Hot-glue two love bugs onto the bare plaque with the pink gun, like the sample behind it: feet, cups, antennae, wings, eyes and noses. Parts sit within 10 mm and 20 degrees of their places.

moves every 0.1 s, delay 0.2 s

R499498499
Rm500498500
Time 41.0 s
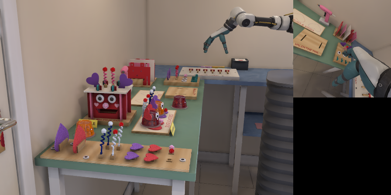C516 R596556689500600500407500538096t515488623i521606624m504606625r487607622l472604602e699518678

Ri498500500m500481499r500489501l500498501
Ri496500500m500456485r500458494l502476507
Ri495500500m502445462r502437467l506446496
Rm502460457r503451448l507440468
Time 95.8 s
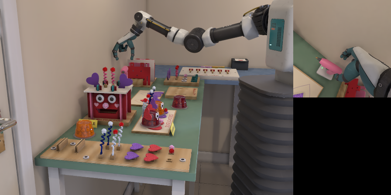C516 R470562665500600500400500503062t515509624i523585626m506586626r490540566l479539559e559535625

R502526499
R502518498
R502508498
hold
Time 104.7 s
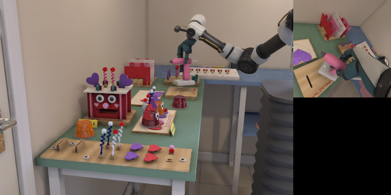C516 R550566666500600497467503594028t516524624i524567625m506566625r490542556l478541551e620558613

R504511494
R502512497
R501510499
R501507499
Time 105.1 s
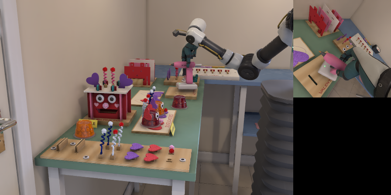C516 R553570661500600500485500599028t516523624i524567625m506566625r490542556l478541551e620564609

hold
hold
Rt501525493
hold
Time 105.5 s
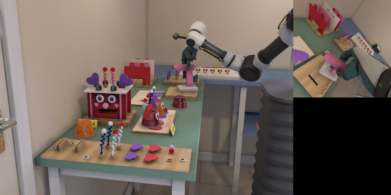C516 R553573661500600501485499599028t516524624i524567625m506566625r490542556l478541551e621565608

hold
R501498499
hold
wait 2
R501497498
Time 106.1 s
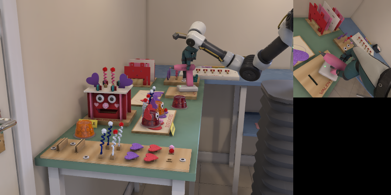C516 R553573661500600500485500599028t516523624i524567625m506566625r490542556l478541551e621565608

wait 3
R500498499t501518496i499491498m500491497
Rt500505499i500497499m500497499
Rt500499500i500501500m500501500
Rt500497500i500504500m500503500
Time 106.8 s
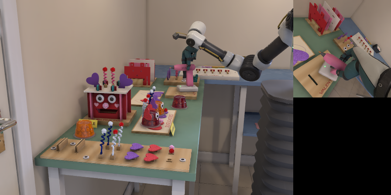C516 R553573661500600500484500599029t516523624i524567625m506566625r490542556l478541551e621565608

Rt500495500i500506500m500506500r500500501
Rt500484500i500517500m500518500r500498503l500499504
Rt500488500i500514500m500515500r500498506l500499503
Rt500493500r500499504l501498506
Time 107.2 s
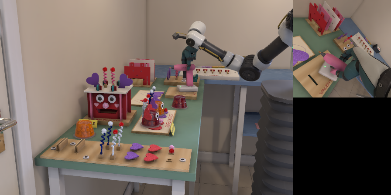C516 R553573661500600500484500599039t516518624i524572625m506572625r490542557l478541551e621565608

Rt499500500l501499504
Rr500500502l501499504
Rt500501500
Rr500500502
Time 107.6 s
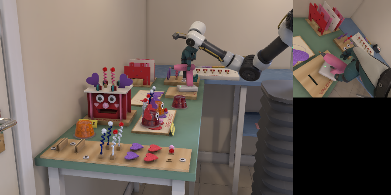C516 R553573661500600500484500599061t515509625i524584625m507585625r490541562l478539557e621565608

Rr500500502
Rr500500502
Rr500500502
hold
R501491498
R501481498
R501471498501499500500
R501468497502498499500
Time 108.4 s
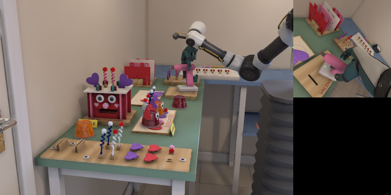C516 R553573661500600500484500599060t515509625i524584625m507585625r490540566l479539559e621565608

R503474493507494497500
R505485489513489494500
R512496486519483489500
R520500485525481485500
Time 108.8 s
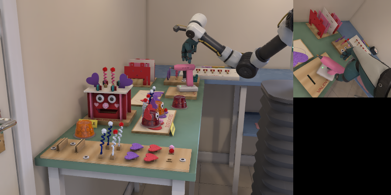C516 R553562660502600506480495598060t515509625i524584625m507585625r490540566l479539559e618563608

R531503488528481481500
R540505494530484478500
R545505500529486475500
R547506503528487473500
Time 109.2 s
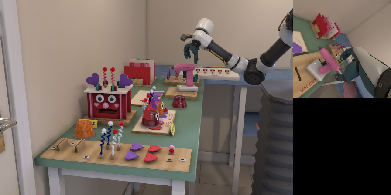C516 R560562657514593535457474587060t515509625i524584625m507585625r490540566l479539559e628570605

R543505503527487472500
R538506503526487471500
R530507501524486470500
R523508500522486469500
